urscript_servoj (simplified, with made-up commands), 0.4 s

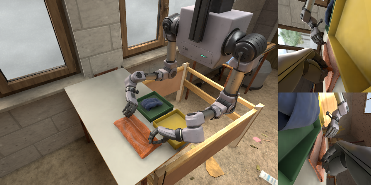R joints -10 0 118 51 -67 -102, 454 -125 38, 69 17 -70, 1 97 24, 0, tips 14 48 121, 22 60 127, 5 56 126, -11 51 122, -29 52 110. L joints -10 0 118 52 -66 -103, 455 125 37, 69 -17 -70, -1 97 -24, 0, tips 16 -48 120, 22 -63 127, 5 -57 126, -11 -54 122, -30 -55 110. Torso joints 400. Base. Camera 792 465 759, -46 -63 -63, -81 59 0
right: servoj([-0.1688, 0.0002, 2.0593, 0.8988, -1.1638, -1.7851])
right: rq_move(255)
right: set_thumb([0.014, 0.048, 0.121])
right: set_index([0.022, 0.060, 0.127])
right: set_middle([0.005, 0.056, 0.126])
right: set_ring([-0.011, 0.051, 0.122])
right: set_little([-0.029, 0.052, 0.110])
left: servoj([-0.1709, -0.0003, 2.0569, 0.9039, -1.1563, -1.7937])
left: rq_move(255)
left: set_thumb([0.016, -0.048, 0.120])
left: set_index([0.022, -0.063, 0.127])
left: set_middle([0.005, -0.057, 0.126])
left: set_ring([-0.011, -0.054, 0.122])
left: set_little([-0.030, -0.055, 0.110])
set_torso([0.400])
set_base([0.000, 0.000, 0.0000])

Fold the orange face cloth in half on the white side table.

right: servoj([-0.1943, 0.0099, 2.0948, 0.9019, -1.1587, -1.7655])
right: rq_move(151)
right: set_thumb([0.015, 0.019, 0.124])
right: set_index([0.023, 0.073, 0.125])
right: set_middle([0.005, 0.073, 0.125])
right: set_ring([-0.013, 0.071, 0.121])
right: set_little([-0.033, 0.072, 0.110])
left: servoj([-0.1873, 0.0038, 2.0867, 0.8982, -1.1630, -1.7727])
left: rq_move(143)
left: set_thumb([0.015, -0.017, 0.124])
left: set_index([0.023, -0.075, 0.125])
left: set_middle([0.005, -0.075, 0.125])
left: set_ring([-0.013, -0.074, 0.122])
left: set_little([-0.034, -0.075, 0.109])
